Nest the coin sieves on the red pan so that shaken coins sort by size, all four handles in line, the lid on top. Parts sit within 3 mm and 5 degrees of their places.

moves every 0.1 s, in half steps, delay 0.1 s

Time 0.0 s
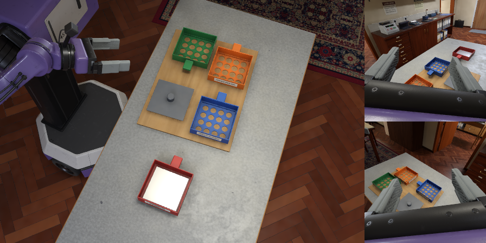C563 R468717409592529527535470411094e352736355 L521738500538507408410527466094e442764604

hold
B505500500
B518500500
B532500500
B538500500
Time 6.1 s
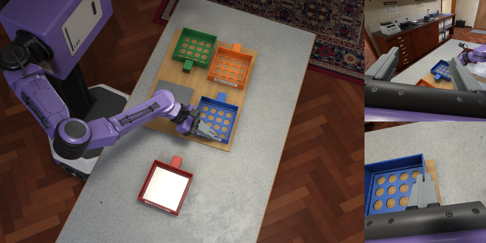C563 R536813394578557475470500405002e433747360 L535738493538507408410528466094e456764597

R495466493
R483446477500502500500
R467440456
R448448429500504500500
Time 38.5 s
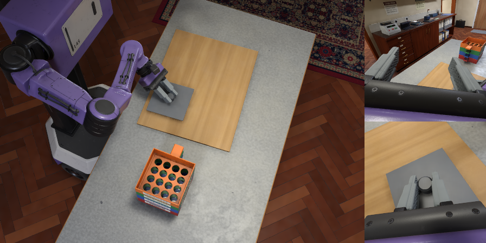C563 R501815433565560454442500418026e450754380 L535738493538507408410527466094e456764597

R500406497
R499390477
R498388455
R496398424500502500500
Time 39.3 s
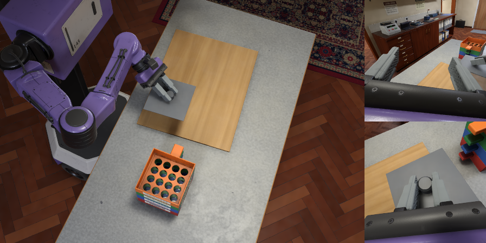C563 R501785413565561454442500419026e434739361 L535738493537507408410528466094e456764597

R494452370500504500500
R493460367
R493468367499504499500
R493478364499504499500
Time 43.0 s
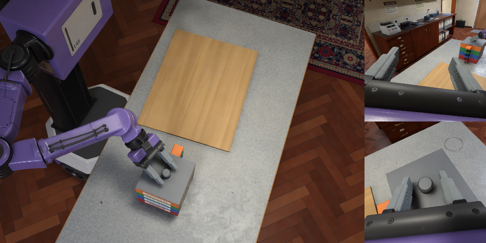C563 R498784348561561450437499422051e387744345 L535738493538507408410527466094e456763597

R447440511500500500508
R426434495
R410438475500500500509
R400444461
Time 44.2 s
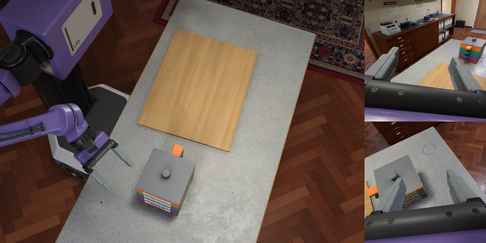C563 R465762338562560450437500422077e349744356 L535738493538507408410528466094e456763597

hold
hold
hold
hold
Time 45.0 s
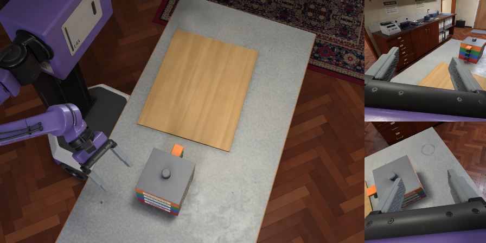C563 R465762338562560450437499422080e349744356 L535738493538507408410527466094e456763597

hold
hold
hold
hold
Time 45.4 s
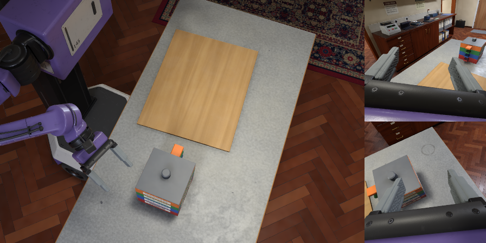C563 R465762338562560450437499422080e349744356 L535738493538507408410528466094e456763597

done
